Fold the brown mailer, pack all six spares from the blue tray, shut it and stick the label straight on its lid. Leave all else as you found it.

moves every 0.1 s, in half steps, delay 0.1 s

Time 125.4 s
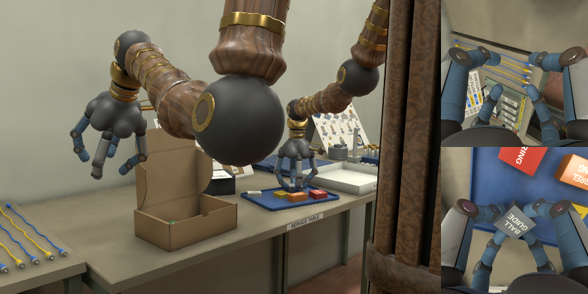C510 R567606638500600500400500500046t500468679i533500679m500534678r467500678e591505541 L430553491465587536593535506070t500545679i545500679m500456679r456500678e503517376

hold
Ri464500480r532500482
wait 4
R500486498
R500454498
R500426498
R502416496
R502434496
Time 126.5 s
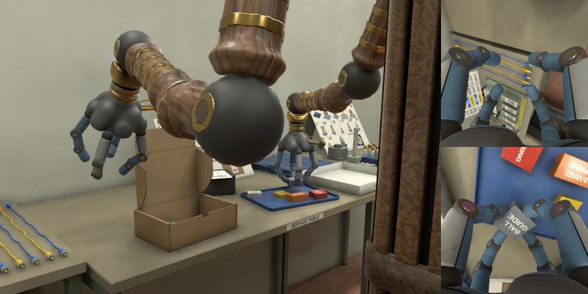C510 R567598639500600500400500500046t500468678i533500679m500534678r467500678e591507538 L430553491465587535593535506070t500545679i545500679m500456679r456500678e503517376

R500466498
hold
hold
R502496500
hold
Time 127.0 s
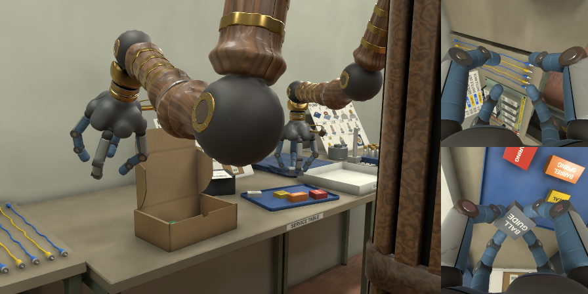C510 R567590638500600500400500500046t500468678i533500679m500534678r467500678e591508537 L430553491465587536593535506070t500545679i545500679m500456679r456500678e503517376

hold
R502496496
hold
hold
hold
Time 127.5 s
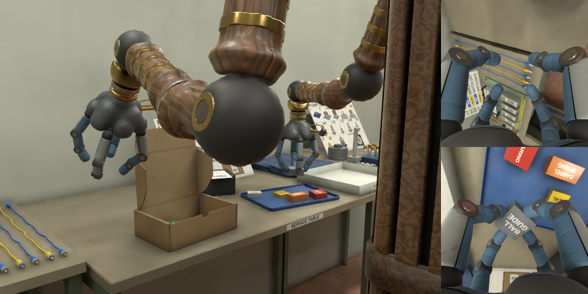C510 R568589638500600500400500500046t500468678i533500679m500534678r467500678e592508537 L430553491465587536593535506070t500545679i545500679m500456679r456500678e503517376

R471494450i464499480m502465481
R442490400500502500500
R431490378500504498500
R431490380500504500500
R429492382498504500500
